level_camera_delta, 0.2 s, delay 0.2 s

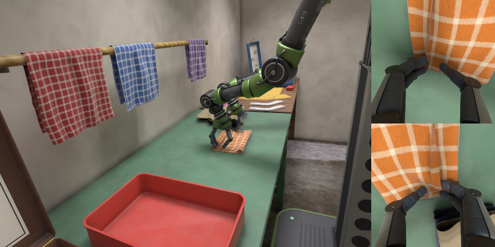R 224 490 1237, -12 99 6, -89 -14 44, 24, tips 0 -21 146, 12 20 146, -12 19 146. L 125 491 1037, -13 99 7, 88 14 -44, 25, tips 0 21 145, 12 -20 147, -12 -20 147. Base. Camera 521, -3 33 94, 100 10 0

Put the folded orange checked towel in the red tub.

R491499503500500501512t500494500i500506500m500507500 L492499505500500500512t500506500i500494500m500494500 B500500500
